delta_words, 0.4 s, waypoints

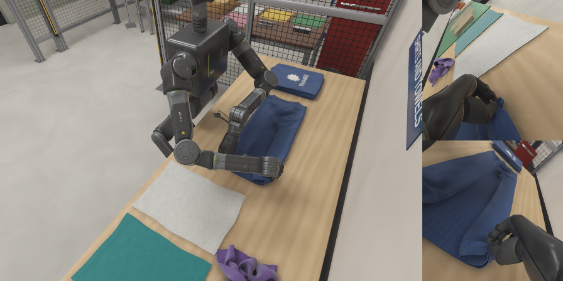R 246 932 676, 0 100 0, 48 0 87, 0, tips 14 50 119, 23 57 125, 5 58 126, -12 52 121, -28 54 109. L 59 931 784, 0 100 1, 48 -1 88, 0, tips 16 -50 119, 20 -60 126, 3 -54 124, -13 -51 122, -28 -53 109. Base. Camera 1761, 0 72 69, 100 0 0

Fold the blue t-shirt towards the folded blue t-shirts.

R right 10 up 30 away 20 tipaway 0t507526483i497479490m500485493r500500500l500500500 L right 10 up 30 away 20 tipleft 1t505474483i499527488m502510495r500501500l500499500 B500500500
